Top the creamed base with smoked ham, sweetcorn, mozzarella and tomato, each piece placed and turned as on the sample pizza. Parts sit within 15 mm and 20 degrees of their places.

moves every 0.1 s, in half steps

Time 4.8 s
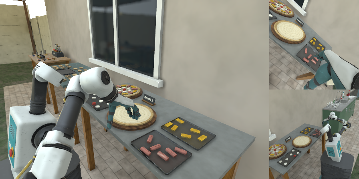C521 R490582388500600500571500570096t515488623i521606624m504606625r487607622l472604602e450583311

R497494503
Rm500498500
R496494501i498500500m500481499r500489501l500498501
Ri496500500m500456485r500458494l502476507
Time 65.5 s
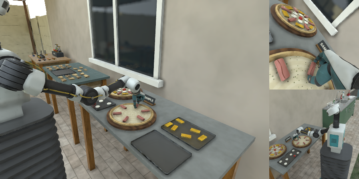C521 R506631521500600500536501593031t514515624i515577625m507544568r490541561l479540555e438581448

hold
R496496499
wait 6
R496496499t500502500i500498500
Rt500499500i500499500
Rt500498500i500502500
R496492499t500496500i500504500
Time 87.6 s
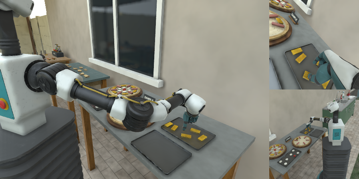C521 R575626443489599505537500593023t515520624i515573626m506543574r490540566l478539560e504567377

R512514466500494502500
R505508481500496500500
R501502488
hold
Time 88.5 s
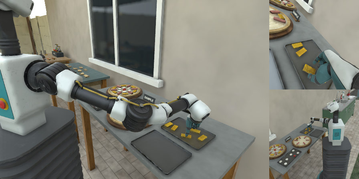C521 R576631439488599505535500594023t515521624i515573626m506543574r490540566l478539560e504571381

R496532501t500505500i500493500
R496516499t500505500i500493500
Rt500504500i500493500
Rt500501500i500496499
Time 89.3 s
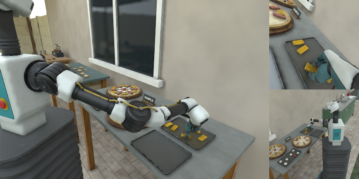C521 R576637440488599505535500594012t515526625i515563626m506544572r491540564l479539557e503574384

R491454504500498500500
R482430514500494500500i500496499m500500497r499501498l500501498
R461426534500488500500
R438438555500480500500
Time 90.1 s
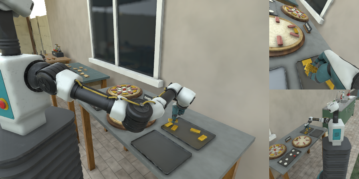C521 R558622458488599502515500599012t515526625i515563626m507544569r490541561l479540555e504570379

R412496588501476502500
R412496586502478500500
R412498586500482500500
R413498585500484500500
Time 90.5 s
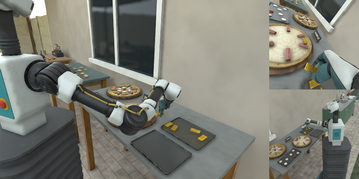C521 R541622476487599500500500600012t515526625i515563626m507544569r490541561l479540555e499583390

R410498586500484500500
R412496586500486500500
R412496586500488500500
R412496586500490500500
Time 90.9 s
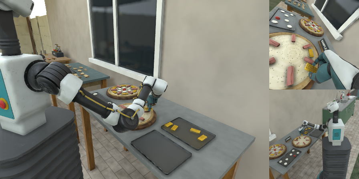C521 R526622491487599499491500600012t515526625i515563626m507544569r490541561l479540555e490594408

R411498584500490500500
R411496584500492500500
R413498583500494498500
R413500585500496498500
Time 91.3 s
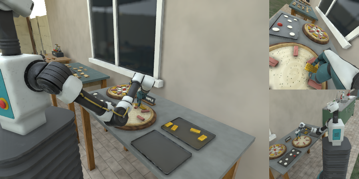C521 R507622510487599498484500599012t515526625i515563626m507544569r490541561l479540555e477599426

R420510578
R432522564
R453534543
R475540521
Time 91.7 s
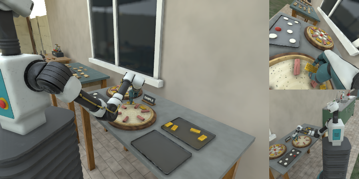C521 R494626524487599497483501599012t515526625i515563626m507544569r490541561l479540555e464601438

R490536506
R496526499
R499510498
hold
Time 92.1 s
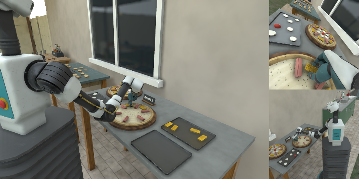C521 R493632525487599497484500599012t515526625i515563626m507544569r490541561l479540555e462602438

hold
hold
R498498500t500503499i500498499
Rt500499500i500499500
R498496500t500498500i500502500
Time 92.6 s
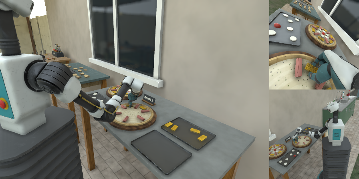C521 R493633525487599498484500599013t515525624i515563626m507544569r490541561l479540555e462602438

R498490500t500496500i500504500
R499474498t500493500i500510500m500500502r500500501l500500501
R503458495t500496500i500508500r500500502l500500502
R526448477501506496500t500500499i500504500m500500502
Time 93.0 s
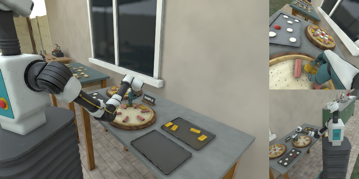C521 R494629524487599498483500599023t515519625i515572626m507544570r490541562l478540556e463601438

R553450459501512494500t500501500i500502500m500500502r500500502l500500502
R575464441502518492500i500501500m500500504r500500502
R585480435500520490500r500500502
R588492432500520490500r500500502l501500501
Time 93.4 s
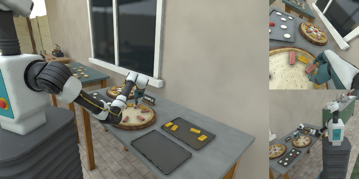C521 R505622516491600500492500600023t515520624i515573626m507544573r490541564l478540558e472601429

R588494432500520490500
R590496432500522490500l500499501
R590496432498522489500l500499501
R590496432498520489500
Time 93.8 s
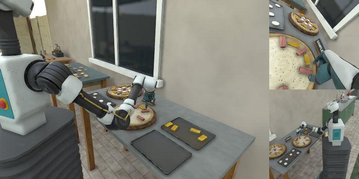C521 R526622501499600500509500600023t515520625i515573626m507544574r490541566l478539559e482599415

R588496432498520489500
R590496432499520487500
R587496434498520489500
R590496432496522489500
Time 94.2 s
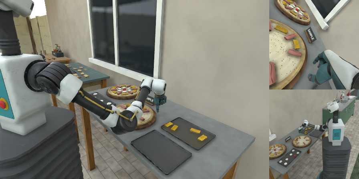C521 R544622488506600499522500598023t515520625i515573626m507544574r490541566l478539559e491594403

R590496432496522489500
R589498434496520489500
R589496434496520489500
R589498434496520489500
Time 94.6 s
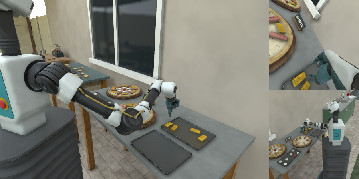C521 R562622475513599495536500593023t515520625i515573626m507544574r490541566l478539559e496588396

R587498434496522489500
R589504434496522489500
R586510438496520489500
R577518444494518490500
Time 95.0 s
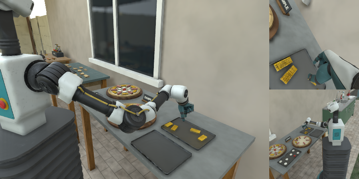C521 R581623461518598490549500587023t515520625i515573626m507544574r490541566l478539559e499583395

R562520453496514493500
R545520465495510495500
R530518476497508495500
R518510486
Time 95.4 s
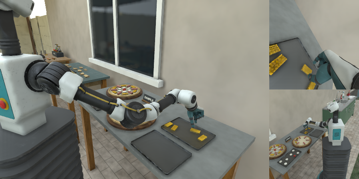C521 R591628454520597486556500583023t515520625i515573626m507544574r490541566l478539559e499582400

R508504492
R501496496500502498500
hold
hold
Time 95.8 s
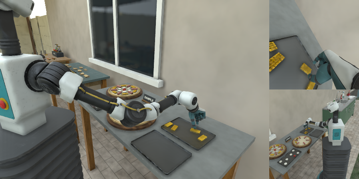C521 R593629453521597485557500582023t515520625i515573626m507544574r490541566l478539559e499582401

hold
hold
R496520499
R496540499t500506500i500494500
R494548499
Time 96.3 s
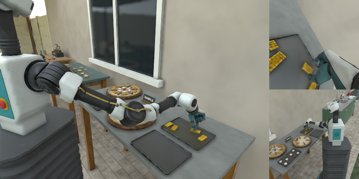C521 R593633452521597485557500582021t515522625i515572626m507544574r490541566l478539559e499583403

R496532499t500505500i500494500
R496516499t500505500i500493500
Rt500505500i500494500
Rt500501500i500498500
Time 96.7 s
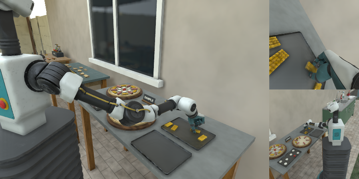C521 R593637453521597486557500582013t515527625i515566626m507544574r490541566l478539559e498584405

Rt501504499i501494498m500500499r500500499l501500499
Rm500500497r500500497l501500498
R495492497t501507498i501493498l501500497
R495478497m500500497r500500497
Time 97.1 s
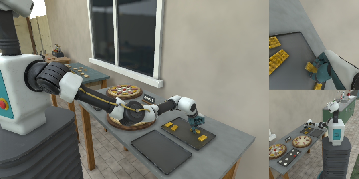C521 R593637453521597485557500582012t515527625i515564625m507544572r490540564l479539557e498584405

R492458500500498500500m500500497l500501498
R482440506500496500500
R466434513500492500500
R444440522500488500500t500506499m500500499r500501499
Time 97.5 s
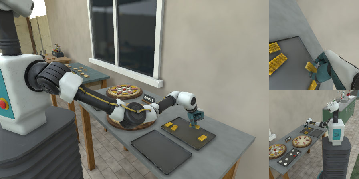C521 R590628454522597486555500583011t515528624i515564625m507544569r490540562l479540555e499583398

R423454530500482500500
R406470536500478500500
R397482538500476500500
R391490538500476500500
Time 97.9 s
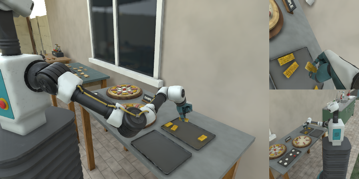C521 R574622461524596489543500590011t515528624i515564625m507544569r490541561l479540555e499583386

R390494534500474502500
R388498532500474502500
R389498528501474502500
R387498525501472502500
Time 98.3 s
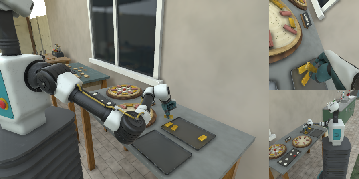C521 R552622468526596493527500596011t515528624i515564625m507544569r490541561l479540555e497582377

R386496521500472502500
R385496517500472500500
R386498513500472500500
R387498509500472502500
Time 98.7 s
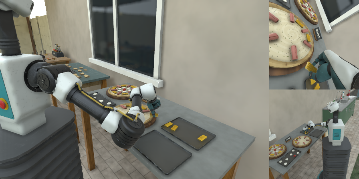C521 R530622471527596498508500600011t515528624i515564625m507544569r490541561l479540555e496582371

R386500504500474502500
R387502503500474502500
R396514498500474500500
R415526497500478500500
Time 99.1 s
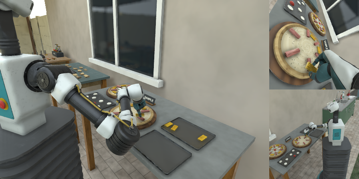C521 R508623472526596502490500599011t515528624i515564625m507544569r490541561l479540555e491588369

R439538496500486502500
R467540501
R487536501
R498524501
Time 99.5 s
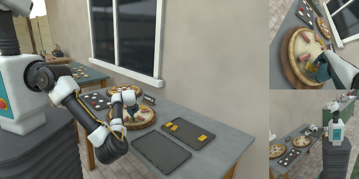C521 R500630472525597504484500599011t515528624i515564625m507544569r490541561l479540555e481599370

R500512502
hold
hold
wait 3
R499498504
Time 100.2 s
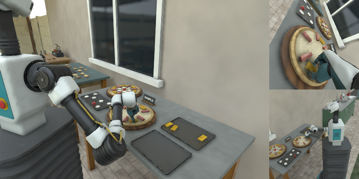C521 R501632472525597504484500599011t515528624i515564625m507544569r490541561l479540555e479601370

hold
R499498504
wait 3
R498500501t500503500i500497500
Rt500501500i500499500
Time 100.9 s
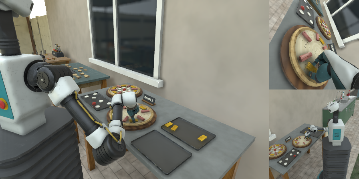C521 R501632472525597504484500599012t515527625i515564626m507544568r490541561l479540555e479601370

Rt500498500i500502500
R500494500t500496500i500505500
R500476500t500494500i500508500m500500502r500500501l500500501
R504458501500504500500t500494500m500499503r500500502l500499502
